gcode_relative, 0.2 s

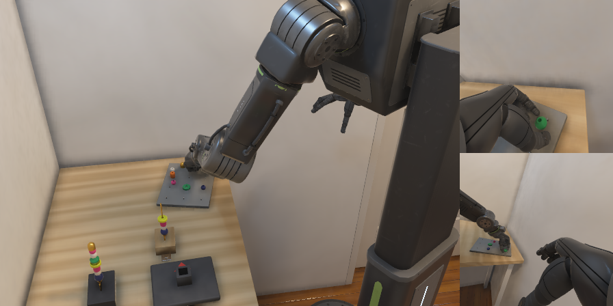R 280 -143 206, 19 48 -86, 91 25 34, 81, tips 13 -10 103, 18 89 104, 3 90 105, -11 90 102, -24 88 86. L 520 123 22, 7 -40 -91, -98 -20 1, 17, tips 13 -18 104, 13 -60 105, 5 -37 63, -8 -34 56, -18 -33 50. Base. Camera -451 785 882, 65 -51 -57, -62 -78 -1

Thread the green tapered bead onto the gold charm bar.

T2 G91 G1 X0.0 Y0.0 Z0.0 A0.0 B0.0 C0.0 S13.2
T2 M100 (thumb) -0.1 -4.1 0.0
T2 M100 (index) 0.1 4.1 0.0
